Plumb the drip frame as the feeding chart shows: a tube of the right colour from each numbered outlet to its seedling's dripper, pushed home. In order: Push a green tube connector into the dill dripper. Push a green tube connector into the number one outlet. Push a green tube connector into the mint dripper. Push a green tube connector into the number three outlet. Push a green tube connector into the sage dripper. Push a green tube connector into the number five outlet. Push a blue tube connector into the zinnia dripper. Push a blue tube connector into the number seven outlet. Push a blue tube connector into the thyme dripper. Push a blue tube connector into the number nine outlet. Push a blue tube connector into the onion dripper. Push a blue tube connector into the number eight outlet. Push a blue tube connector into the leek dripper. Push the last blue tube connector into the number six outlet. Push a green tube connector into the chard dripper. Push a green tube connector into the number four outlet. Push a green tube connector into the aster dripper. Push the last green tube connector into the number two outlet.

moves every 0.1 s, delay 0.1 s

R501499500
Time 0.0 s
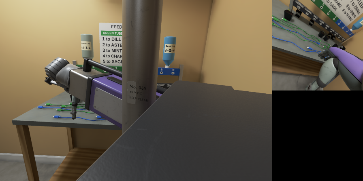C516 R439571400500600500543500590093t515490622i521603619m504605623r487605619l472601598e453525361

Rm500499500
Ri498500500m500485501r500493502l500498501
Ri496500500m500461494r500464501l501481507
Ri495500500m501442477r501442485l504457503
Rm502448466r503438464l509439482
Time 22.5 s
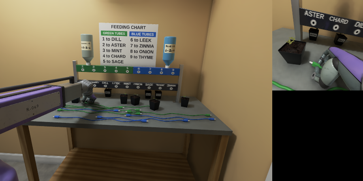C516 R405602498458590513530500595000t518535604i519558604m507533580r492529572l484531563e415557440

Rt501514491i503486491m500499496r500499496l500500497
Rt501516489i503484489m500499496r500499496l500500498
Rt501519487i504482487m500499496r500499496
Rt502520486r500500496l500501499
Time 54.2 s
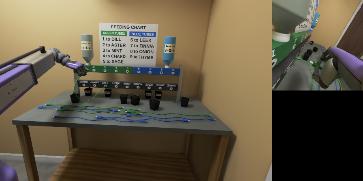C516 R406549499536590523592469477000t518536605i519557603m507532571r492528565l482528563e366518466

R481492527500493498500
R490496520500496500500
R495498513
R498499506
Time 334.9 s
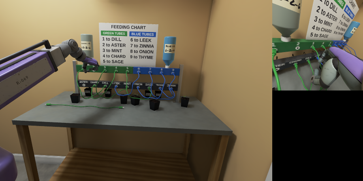C516 R423541490491592539580483558009t517528605i518567605m507536587r491531578l482532570e401510429

B491496500
B479489500
B467483500
B464481500
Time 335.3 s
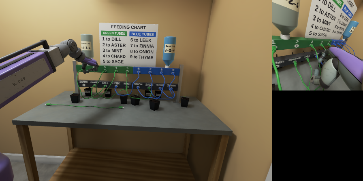C516 R423541483491592539580483558009t517528605i518567605m507536587r491531578l482532570e401510424

B470485500
B483491500
hold
hold
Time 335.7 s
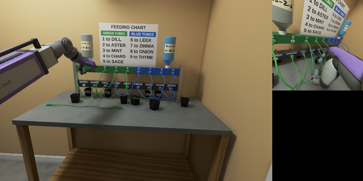C516 R424541470491592539580483558009t517528605i518567605m507536587r491531578l482532570e402510411

hold
hold
R492501500500497501500
R482505503500494501500
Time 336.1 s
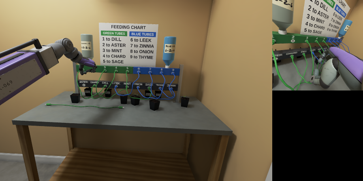C516 R424541471491592539580483558009t517528605i518567605m507536587r491531578l482532570e402510411

R472508504499490502500
R466509505499487502500
R460510505499485502500
R456512504499484503500
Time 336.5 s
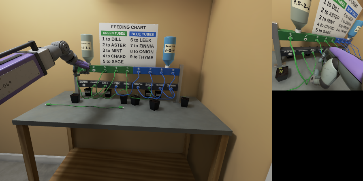C516 R411545473483592535570486570009t517528605i518567605m507536587r491531578l482532570e398512411

R454514502499483503500
R454515501499483504500
R455518502499483504500
R458522504499483504500
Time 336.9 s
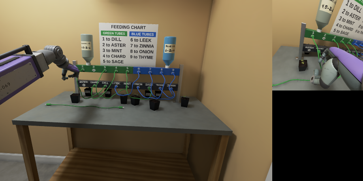C516 R390551474472592528552490585009t517528605i518567605m507536587r491531578l482532570e390517411

R461526508499482504500
R464529511498482504500
R467531513498483504500
R468533514498483503500
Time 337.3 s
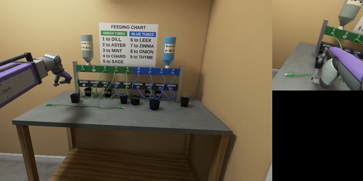C516 R373563477462591517529494596009t517528605i518567605m507536587r491531578l482532570e385525415

R470535514498483502500
R472535514498484502500
R476532512498486502500
R481528510498488501500
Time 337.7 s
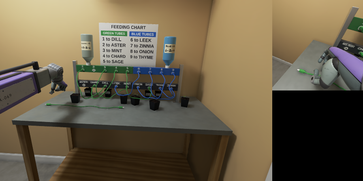C516 R360578482457590504505498600009t517528605i518567605m507536587r491531578l482532570e382536426

R486523506498491501500
R491516502499495501500
R495508499
hold
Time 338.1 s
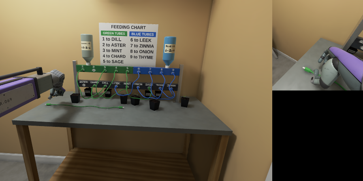C516 R354588484456590497494500600009t517528605i518567605m507536587r491531578l482532570e380544433

hold
hold
R497506500
R493514501
R488524501
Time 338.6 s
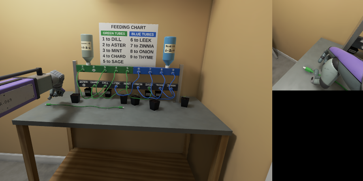C516 R353589484456590497494500600009t517528605i518567605m507536587r491531578l482532570e379546433

R485528500500501499500
R488524499
R493515499
R498508499
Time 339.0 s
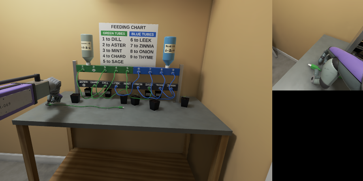C516 R348600485457590497495500600009t517528605i518567605m507536587r491531578l482532570e374555433

R499504499
R500502499
hold
R500500499
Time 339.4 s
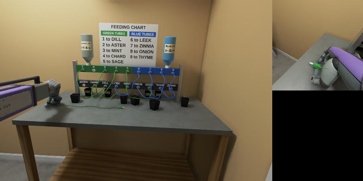C516 R347602485457590498495500600009t518528604i518567605m507536587r491531578l482532570e374557433

Rt500500499
Rt500502499i500499500
Rt500505500i501496500
hold
Ri500496500
Rt500502500i500496500
Ri500495499
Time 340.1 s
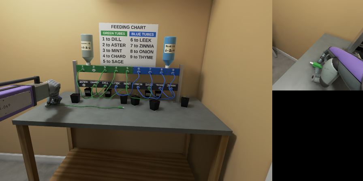C516 R347602485457590498495500600003t518532604i518563605m506536587r491531578l482532570e373557433

Rt500502500
Rt500502498i501497498
Rt501510495i502490494m500499497r500499496l501500498
Rt502517489i504483488m500498496l501499496
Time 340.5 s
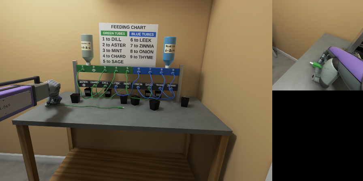C516 R347602485457590498495500600000t518533604i519560604m507536587r491531578l482532570e373557433

Rt502514492i503486491m500498496l502499496
Rt501512495i502490495m500498496r501499496l502500496
Rt500510496i501492497m500498496r501499496l502500496
Rm500499496r500499496l501499496
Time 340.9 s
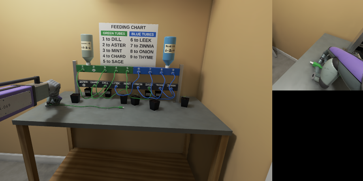C516 R347602485457590498495500600000t519535604i519558603m507534582r491530575l483531565e373557433

Rt500511493i502489493m500499496r500499496l500499496
Rt501513492i503487491m500499496r500499496l500499496
Rt501515490i503485489m500499496r500499496
Rt502518488i504483488m500499496r500499496l500501498
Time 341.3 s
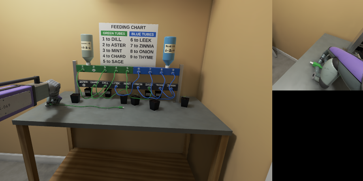C516 R347602484457590498495500600000t518535604i519559604m507533577r492529570l484530560e373557433

Rt502520486i504481486m500499496r500500496
Rm500500497r500500496l500501499
Ri504482487m500500497
Rm500501498r500500497
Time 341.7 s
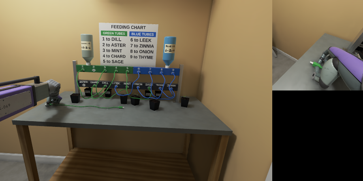C516 R347602485457590498495500600000t518535604i519558603m507531573r492528566l483531557e373557433

hold
hold
Rm500500499l501499505
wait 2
Rl502499505
hold
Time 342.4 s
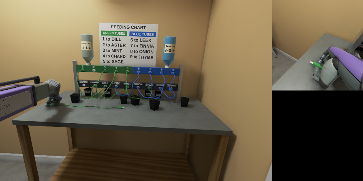C516 R347602485457590498495500600000t519536604i519558603m507532570r493528566l483529560e373557433

Rr499501497
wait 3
R502492499500501500500
R504482499500503500500
R509469497501506500500
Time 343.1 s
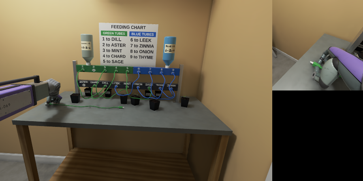C516 R347600485457590498496500600000t519536605i519558603m507532570r493529565l483529562e373556433

R514459495501510499500
R518453493501514499500
R521450492501517499500
R523450491501519499500
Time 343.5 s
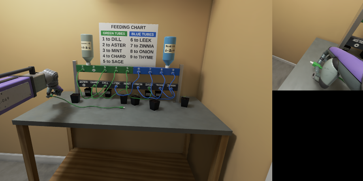C516 R353583483458591506512499599000t519536605i519558603m507532570r492529565l483528562e374543428

R524450490501520499500
R523451490501519499500
R523452489501519499500
R523453489500520499500
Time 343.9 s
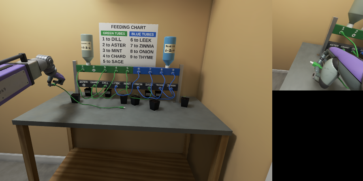C516 R363562480463591519540498592000t519536605i519558603m507532570r492529565l483528562e374526420

R523453488500520499500
R522454488501519498500
R521455487500519498500
R521454485500519498500
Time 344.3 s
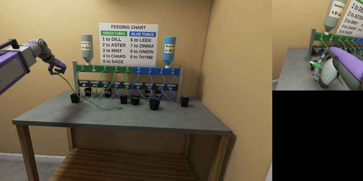C516 R374540475472591530567496574000t519536605i519558603m507532570r492529564l483528562e373507414

R521453483500519498500
R520453480500519498500
R518453478500519498500
R515453474500518498500
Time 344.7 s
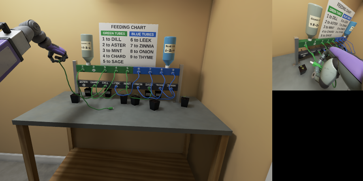C516 R382523469482592536583494556000t519536605i519558603m507532570r492529564l483528562e371495411

R512454469499517498500
R505460463499514498500
R497469458499512498500
R487493461498508497500
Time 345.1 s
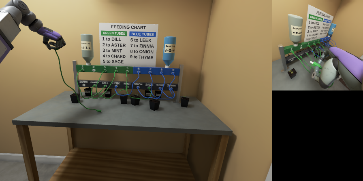C516 R387505455493592539593492536000t519536605i519558603m507532570r492529564l483528562e368479404

R479518471498505497500
R479537490498504497500
R484547508498504498500
R490549520499504499500
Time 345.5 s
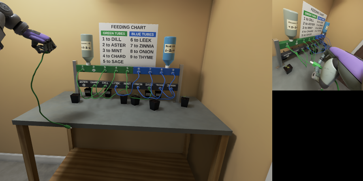C516 R379514446500593538595488528000t519536605i519558603m507532570r492529564l483528562e359485396

R492548525499504499500
R495546528499504499500
R496544531499505499500
R498542534499505499500
